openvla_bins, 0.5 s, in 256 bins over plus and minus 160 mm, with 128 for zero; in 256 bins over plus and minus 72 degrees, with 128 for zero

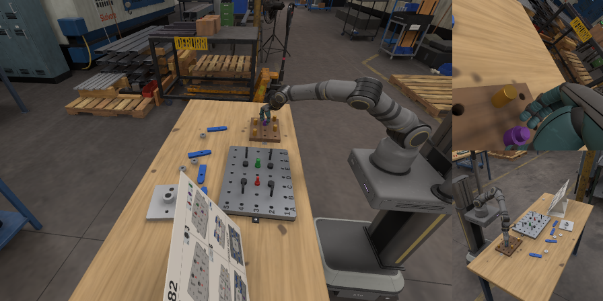R 201 -153 1152, 1 79 61, -39 -56 73, 33, tips 13 17 105, 17 62 106, 3 62 105. Base. Camera 633, -1 -79 -61

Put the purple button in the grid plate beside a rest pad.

128 129 129 128 128 128 88 128 132 128 128 125 128 128 126 128 128 128 128
